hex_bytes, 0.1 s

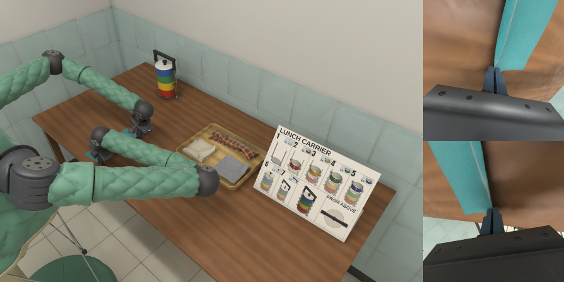R -528 1122 1096, -29 92 25, 70 39 -60, 2. L -375 1122 1274, -30 92 25, -70 -39 60, 2. Base. Camera 1931, 0 68 74, 100 1 0

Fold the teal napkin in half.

8028557F8828801800F6D7FE7AF7FE7E77FC7FDF6C800800800
